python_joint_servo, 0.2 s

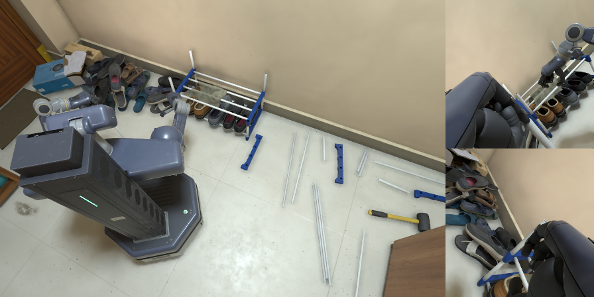R joints -32 19 51 106 20 -73 -39, 539 -198 373, 32 11 -94, 90 28 34, 18, tips 17 23 107, 17 70 108, 6 43 74, -10 41 66, -21 39 60. L joints 46 50 -31 109 90 -94 -20, 430 133 579, 12 -43 -89, -42 79 -44, 0, tips 21 -44 80, 17 -48 125, 6 -44 75, -10 -40 67, -22 -38 60. Torso joints 41. Base. Camera -473 -378 1586, 48 -4 -88, -18 -98 -5
right.servo_j([-0.559, 0.330, 0.893, 1.858, 0.355, -1.274, -0.679])
right.gripper.move(0.018)
right.move_thumb(0.017, 0.023, 0.107)
right.move_index(0.017, 0.070, 0.108)
right.move_middle(0.006, 0.043, 0.074)
right.move_ring(-0.010, 0.041, 0.066)
right.move_little(-0.021, 0.039, 0.060)
left.servo_j([0.797, 0.873, -0.538, 1.909, 1.569, -1.638, -0.349])
left.gripper.move(0.000)
left.move_thumb(0.021, -0.044, 0.080)
left.move_index(0.017, -0.048, 0.125)
left.move_middle(0.006, -0.044, 0.075)
left.move_ring(-0.010, -0.040, 0.067)
left.move_little(-0.022, -0.038, 0.060)
torso.move(0.041)
base.move(0.000, 0.000, 0.000)

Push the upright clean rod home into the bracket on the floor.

right.gripper.move(0.019)
right.move_thumb(0.017, 0.024, 0.107)
right.move_middle(0.006, 0.044, 0.073)
left.servo_j([0.800, 0.865, -0.541, 1.911, 1.566, -1.640, -0.355])
left.move_index(0.017, -0.047, 0.125)
left.move_little(-0.022, -0.038, 0.061)
